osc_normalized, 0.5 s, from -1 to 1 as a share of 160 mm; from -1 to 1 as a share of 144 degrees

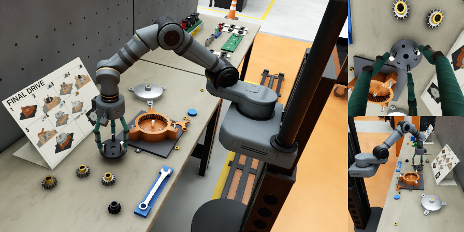R 543 273 81, 0 0 -100, 50 87 0, 96. Base. Camera 59 974 818, 26 -77 -58, -92 -38 8

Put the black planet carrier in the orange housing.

[-0.253, -0.416, 0.438, 0.000, 0.001, 0.162, -0.38, 0.000, 0.000, 0.000]
